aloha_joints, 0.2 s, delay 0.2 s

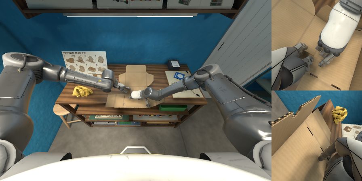R joints 70 33 -118 86 -29 -16 80, 590 5 833, 44 0 -90, 7 100 3, 72, tips 9 -10 132, 16 110 135, 6 47 80, -11 44 71. L joints 73 50 -103 110 62 -42 53, 553 124 908, -36 10 -93, -74 57 35, 41, tips 30 -105 101, 29 -159 99, 5 -166 110, -19 -157 105. Torso joints 852. Base. Head 0 52. Camera 130 0 1543, 61 0 -79, 0 -100 0
[1.281, 0.872, -1.796, 1.919, 1.079, -0.726, 0.925, 0.40, 0.030, -0.105, 0.101, 0.029, -0.159, 0.099, 0.005, -0.166, 0.110, -0.019, -0.157, 0.105, 1.214, 0.575, -2.053, 1.504, -0.498, -0.285, 1.394, 0.69, 0.009, -0.010, 0.132, 0.016, 0.110, 0.135, 0.006, 0.047, 0.080, -0.011, 0.044, 0.071, 0.852, 0.000, 0.000, 0.000, 0.001, 0.912]

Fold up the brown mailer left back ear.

[1.354, 0.950, -1.764, 2.043, 1.140, -0.785, 0.935, 0.39, 0.031, -0.104, 0.101, 0.029, -0.155, 0.104, 0.005, -0.166, 0.110, -0.019, -0.156, 0.106, 1.203, 0.570, -2.053, 1.482, -0.501, -0.267, 1.391, 0.55, 0.010, -0.006, 0.133, 0.021, 0.098, 0.138, 0.006, 0.047, 0.080, -0.011, 0.044, 0.071, 0.851, 0.000, 0.000, 0.000, 0.001, 0.912]
